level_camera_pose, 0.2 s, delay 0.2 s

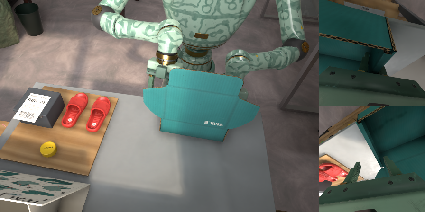R 32 650 593, -9 92 -39, 93 -6 -35, 68. L 265 727 553, -7 90 -42, 98 0 -18, 18. Base. Camera 1557, 3 77 64, 100 -4 0
R508663398491592461593494465068 L566682388493590458598500482018 B500500500

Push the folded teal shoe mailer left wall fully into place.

R496650403494596474565484426068 L566682387493590457599500483000
